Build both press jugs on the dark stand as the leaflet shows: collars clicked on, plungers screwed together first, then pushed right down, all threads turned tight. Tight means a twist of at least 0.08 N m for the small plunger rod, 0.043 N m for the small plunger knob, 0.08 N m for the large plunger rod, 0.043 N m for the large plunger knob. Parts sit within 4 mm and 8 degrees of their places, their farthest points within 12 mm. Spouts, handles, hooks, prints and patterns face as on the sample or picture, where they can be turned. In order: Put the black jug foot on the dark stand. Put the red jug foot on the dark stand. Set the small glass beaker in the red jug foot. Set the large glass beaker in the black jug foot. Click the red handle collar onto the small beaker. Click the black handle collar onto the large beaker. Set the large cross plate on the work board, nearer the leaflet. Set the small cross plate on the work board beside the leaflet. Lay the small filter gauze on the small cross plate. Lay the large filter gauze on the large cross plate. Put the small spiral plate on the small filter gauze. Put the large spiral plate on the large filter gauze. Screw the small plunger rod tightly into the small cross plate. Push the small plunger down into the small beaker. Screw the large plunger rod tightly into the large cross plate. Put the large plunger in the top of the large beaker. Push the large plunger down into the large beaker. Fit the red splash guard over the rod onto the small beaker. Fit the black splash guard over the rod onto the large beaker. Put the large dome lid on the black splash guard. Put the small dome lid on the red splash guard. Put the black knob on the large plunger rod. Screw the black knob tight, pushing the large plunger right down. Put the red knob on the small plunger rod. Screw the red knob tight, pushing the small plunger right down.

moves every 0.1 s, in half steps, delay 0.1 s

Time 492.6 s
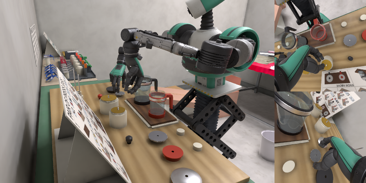C521 R477598519500600500462499408069t515505624i524588626m507589625r490540566l479539560e519539618 L493573442463582456443443442012t515467624i524440625m506439625r490459566l478461559e562531408

L519486448518438490500e525498479
L519486448518438493500e534498475
L519484448517438496500e535500473
L520486446519436497500e541504471
L520486446520436499500
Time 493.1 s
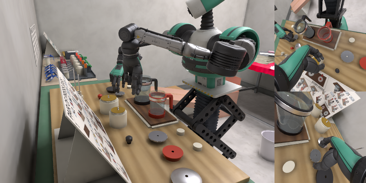C521 R477598519500600500462500408069t515505624i524588626m507589625r490540566l479539560e519539618 L499570428496591458483458411012t515467624i524440625m506439625r490459566l478461559e569531402

L522484445519438505500
L522486445516438507500
L522486445516438510500
L523486447515438511500
L525484445514438514500e580500475
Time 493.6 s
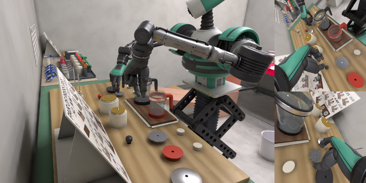C521 R477598519500600500462500408069t515505624i524588626m507589625r490540566l479539560e519539618 L505566414510597476539474412012t515467624i524440625m506439625r490459566l478461559e585533394

L525486445514438514500e584498479
L526486447514436514500e584498485
L526486447514438514500
L526486450512442514500
L522488455510448512500
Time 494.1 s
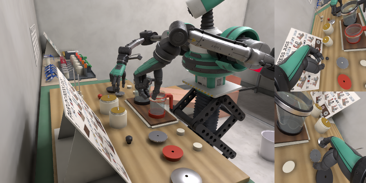C521 R477598519500600500462500408069t515505624i524588626m507589625r490540566l479539560e519539618 L512563401506600494584492446012t515467624i524440625m506439625r490459566l478461559e606533389

L516490466508460509500
L510496478505472506500
L505498491503486503500
hold
hold
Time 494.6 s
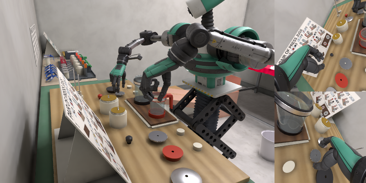C521 R477598519500600500462500408069t515505624i524588626m507589625r490540566l479539560e519539618 L515561394500600501596500471012t515467624i524440625m506439625r490459566l478461559e618533389

hold
R501516502
R500532503
R498536501
R500530500
R502518499
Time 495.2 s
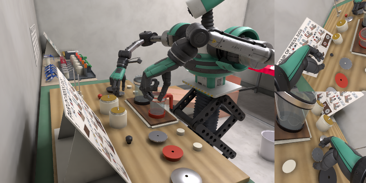C521 R476604519500600500462500408069t515505624i524588626m507589625r490540566l479539560e518540618 L515561394500600500596500471012t515467624i524440625m506439625r490459566l478461559e618533389

hold
hold
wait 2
Rt501509500i498496500m498496500
hold
Rt501508500i498496500m498496500
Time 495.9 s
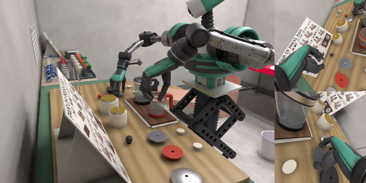C521 R476605519500600500462500408063t516509624i522586626m506587625r490540566l479539560e518541617 L515561394500600500596500471012t515467624i524440625m506439625r490459566l478461559e618533389

Ri499496500m499497500
Ri499496500m499497500
Ri500496500m500497500
Rt500502500i500496500m500497500
Rt500503500i500496500m500497500
Rt500505500i500496500m500497500
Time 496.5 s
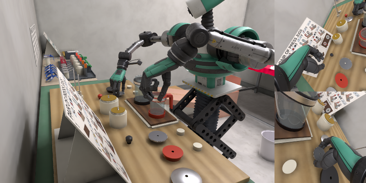C521 R476605519500600500462500408053t516513624i521581626m504582625r490540566l479539560e518540617 L515561394500600500596500471012t515467624i524440625m506439625r490459566l478461559e618533389

Rt500506500i500496500m500497500
Rt501508500m500496500
Rt500508500
R500496500
R500482500
R500464497
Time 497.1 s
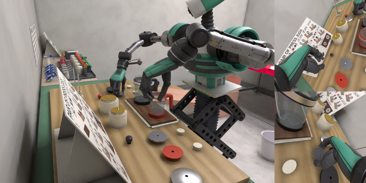C521 R476605519500600500462500408052t516514625i521580626m504581626r490540566l479539560e518540617 L515561394500600500596500471012t515467624i524440625m506439625r490459566l478461559e618533389

R500444484500496500500
R503430466500490500500
R502420446500486500500
R503420432500484500500e456482453
R504426421500482500500
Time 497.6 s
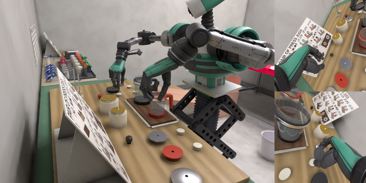C521 R477588511500600500469500405052t516514625i521580626m504581626r490540566l479539560e514538614 L515561395500600500596500471012t515467624i524440625m506439625r490459566l478461559e618533389

R505434415500482500500
R504454405500482500500
R506474398500480500500
R507490393500480500500e459494404
R505496391500482500500e466494400
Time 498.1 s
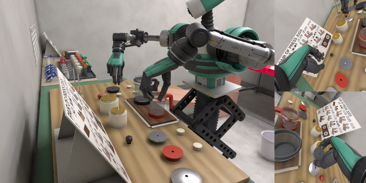C521 R478575486500600500486500401052t516514625i521580626m504581626r490540566l479539560e501535594 L515561394500600500596500471012t515467624i524440625m506439625r490459566l478461559e618534389

R505500391498484501500e475500398
R507506393498482501500e482506395
R505510394498482501500e491508393
R505520397498484501500e500512393
R504526402498484501500e508514400
